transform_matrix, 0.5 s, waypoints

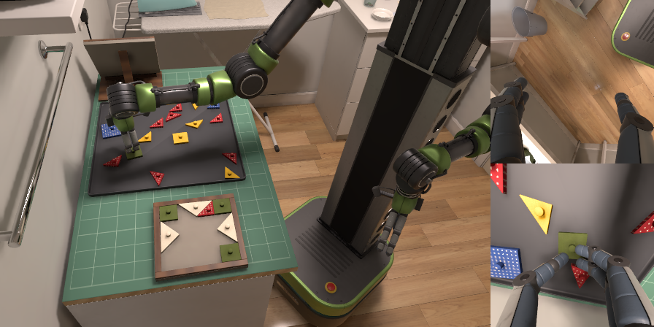R 608 -484 45, 0 0 -100, 14 99 0, 10, tips 0 -14 146, 12 13 146, -12 13 147. L 213 239 21, 36 24 -90, -89 -20 -41, 126, tips 0 75 145, 12 -74 147, -12 -74 147. Base. Camera 895 369 870, -47 -50 -73, -76 64 5
right matrix: -0.990 0.144 -0.004 0.608 0.144 0.990 0.000 -0.484 0.004 0.000 -1.000 0.045; gripper: 0.010; thumb: 0.000 -0.014 0.146; index: 0.012 0.013 0.146; middle: -0.012 0.013 0.147
left matrix: 0.282 -0.887 0.365 0.213 -0.949 -0.202 0.241 0.239 -0.140 -0.414 -0.899 0.021; gripper: 0.126; thumb: 0.000 0.075 0.145; index: 0.012 -0.074 0.147; middle: -0.012 -0.074 0.147
base: 0.000 0.000 0.000

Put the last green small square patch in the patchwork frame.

right matrix: -0.990 0.143 -0.004 0.607 0.143 0.990 0.000 -0.483 0.004 0.000 -1.000 0.033; index: 0.012 0.013 0.147
left matrix: 0.282 -0.888 0.364 0.213 -0.949 -0.202 0.242 0.239 -0.141 -0.414 -0.900 0.021
